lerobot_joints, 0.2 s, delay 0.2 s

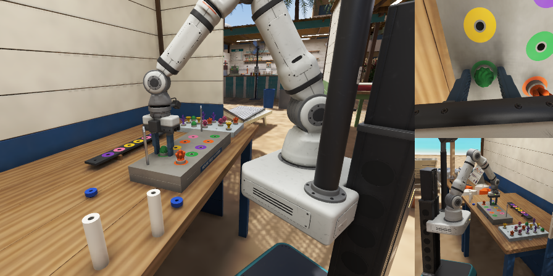R joints -53 24 115 0 41 -67, 344 370 62, 0 0 -100, -86 -50 0, 42. Torso joints 419. Base. Camera -263 633 314, 77 -56 -31, -59 -80 -2
{"j1.pos": -52.6, "j2.pos": 23.6, "j3.pos": 115.4, "j4.pos": -0.3, "j5.pos": 40.9, "j6.pos": -67.3, "grip.pos": 39, "t1.pos": 418.6, "forward.pos": 0.0, "left.pos": 0.0, "turn_left.pos": 0.0}

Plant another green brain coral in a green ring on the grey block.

{"j1.pos": -52.6, "j2.pos": 22.5, "j3.pos": 115.0, "j4.pos": -0.3, "j5.pos": 42.3, "j6.pos": -67.3, "grip.pos": 39, "t1.pos": 418.7, "forward.pos": -0.3, "left.pos": 0.0, "turn_left.pos": 0.0}
